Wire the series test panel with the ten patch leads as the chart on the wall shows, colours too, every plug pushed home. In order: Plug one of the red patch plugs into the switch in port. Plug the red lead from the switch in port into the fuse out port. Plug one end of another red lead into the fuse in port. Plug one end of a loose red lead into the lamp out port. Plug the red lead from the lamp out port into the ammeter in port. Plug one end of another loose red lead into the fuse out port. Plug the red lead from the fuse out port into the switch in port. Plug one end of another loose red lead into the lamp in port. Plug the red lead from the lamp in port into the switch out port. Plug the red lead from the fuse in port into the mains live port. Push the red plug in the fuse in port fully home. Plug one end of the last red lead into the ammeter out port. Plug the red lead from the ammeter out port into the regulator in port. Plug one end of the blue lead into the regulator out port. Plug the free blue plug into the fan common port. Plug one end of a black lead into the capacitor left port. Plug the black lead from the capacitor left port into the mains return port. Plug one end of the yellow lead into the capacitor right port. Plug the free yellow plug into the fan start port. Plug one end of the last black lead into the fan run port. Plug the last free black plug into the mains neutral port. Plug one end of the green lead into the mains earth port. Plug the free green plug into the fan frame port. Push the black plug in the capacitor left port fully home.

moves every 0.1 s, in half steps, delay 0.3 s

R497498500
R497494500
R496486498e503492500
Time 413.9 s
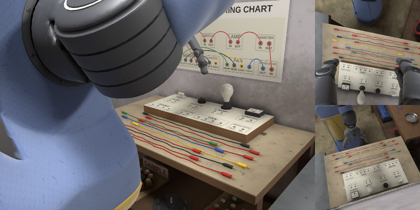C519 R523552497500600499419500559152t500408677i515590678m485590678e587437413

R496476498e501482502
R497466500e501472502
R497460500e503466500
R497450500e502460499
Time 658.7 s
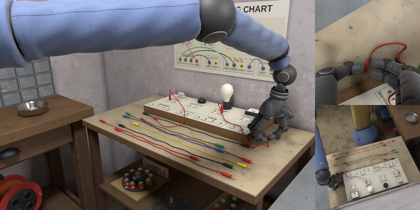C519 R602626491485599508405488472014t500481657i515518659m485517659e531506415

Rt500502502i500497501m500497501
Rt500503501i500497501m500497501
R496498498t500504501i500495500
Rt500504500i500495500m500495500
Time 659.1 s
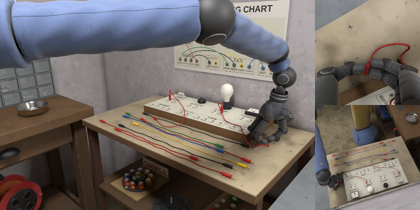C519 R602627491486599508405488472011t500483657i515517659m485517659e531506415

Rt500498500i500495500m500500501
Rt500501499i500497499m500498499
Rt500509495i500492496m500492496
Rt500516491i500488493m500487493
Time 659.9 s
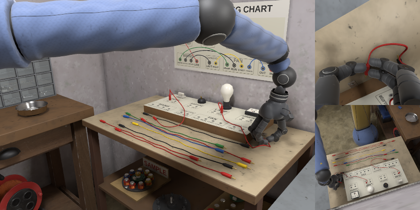C519 R602627491486599508405488472003t500487658i515512660m485512660e531507416

hold
R496482498
R496466498
R494458500
R494462500
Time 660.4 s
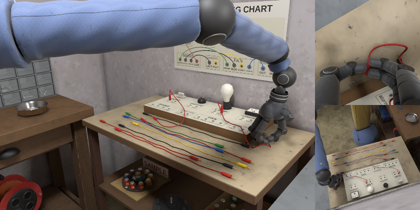C519 R602626491486599508405488472002t500487658i515512660m485512660e531506415

R496470498
R497478500498500501500
R497488500
R496494498
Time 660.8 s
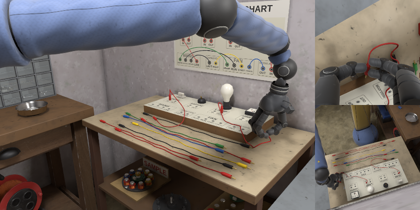C519 R602619491486599508405489472002t500487658i515512660m485512660e531502414

R495494497
hold
hold
hold
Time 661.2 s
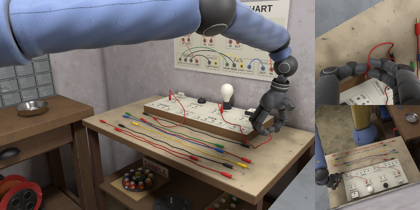C519 R602617491485599507405488472002t500487658i515512660m485512660e531501415

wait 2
R496498498
hold
Re497512521
hold
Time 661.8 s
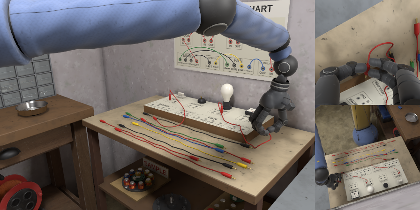C519 R602617491485599507405488472002t500487658i515512660m485512660e531501415

Re497506521
Re497504521
Re495502522
Re498504523
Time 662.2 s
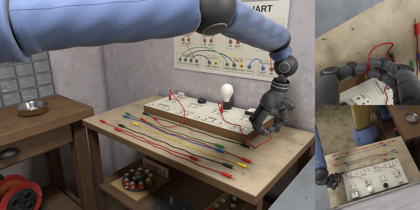C519 R602618491485599507405488472002t500487658i515512660m485512660e531501415

R497498500
Re497504524
R496498498e495502522
Re495500522
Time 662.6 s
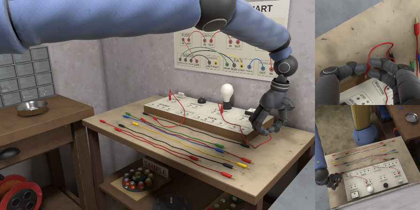C519 R602617491485599507405488472002t500487658i515512660m485512660e531498416

Re495502525
Re493502526
Re493500526
Re492500525
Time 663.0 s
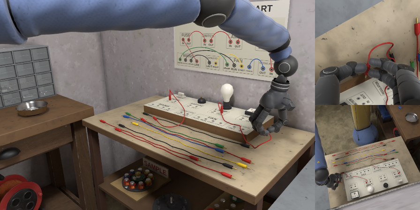C519 R602617491485599507405487472002t500487658i515512660m485512660e531496418

Re492502525
Re492504528
Re490502529
Re490502529
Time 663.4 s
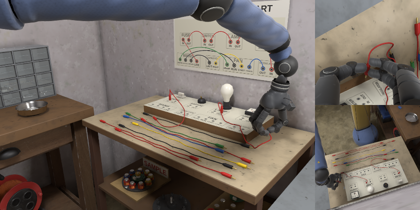C519 R602618491485599507405487472002t500487658i515512660m485512660e530493420

Re489506527
Re489506527
Re488506529
Re486508530
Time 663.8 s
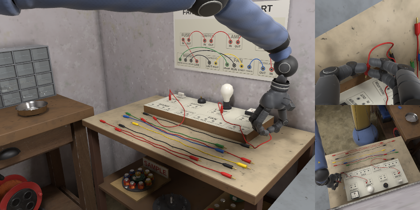C519 R602618491485599507405487472002t500487658i515512660m485512660e530490422

Re486508533
Re484508534
Re483510533
Re483510533
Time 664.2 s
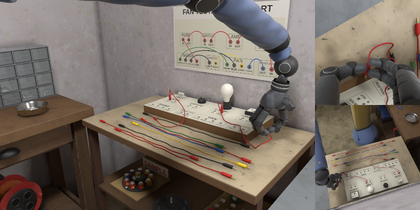C519 R602618491485599507405487472002t500487658i515512660m485512660e528488424

Re481512534
R495494497e480512535
Re477514538
Re475516539
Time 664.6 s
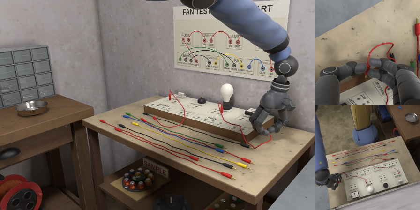C519 R602618491485599507405487472002t500487658i515512660m485512660e527486428

Re477518535
Re480520530
Re482520525
R493494495
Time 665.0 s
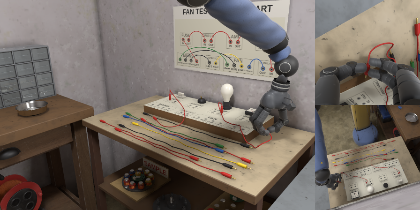C519 R602618491485599507405487472002t500487658i515512660m485512660e524485431

Re485520523
hold
hold
hold
